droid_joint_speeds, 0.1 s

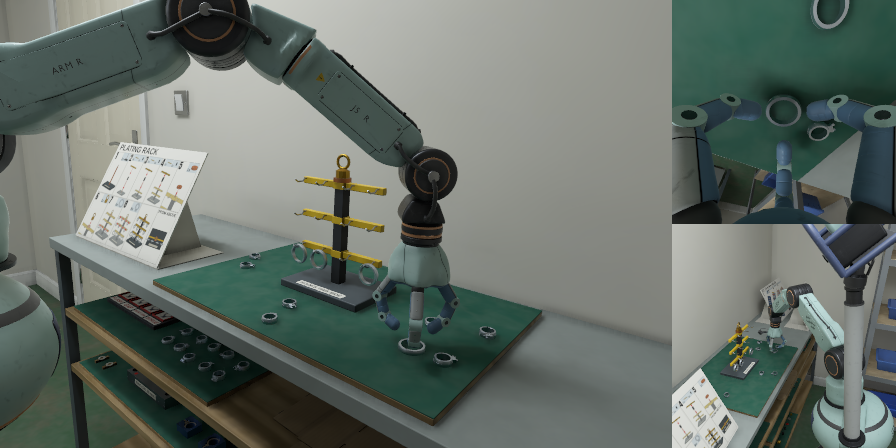R joints 46 54 69 7 52 40, 420 -455 37, 0 0 -100, 0 -100 0, 50, tips 0 -33 134, 29 17 134, -29 17 134. Torso joints 271. Base. Camera -154 -762 356, 75 62 -23, 64 -77 4

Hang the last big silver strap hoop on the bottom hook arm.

[-0.01, 0.11, 0.03, 0.01, -0.14, -0.02, 0.64, 0.000, 0.000, 0.000, 0.000, 0.000, 0.000, 0.000, 0.000, 0.000, 0.000, 0.000, 0.000, 0.00]
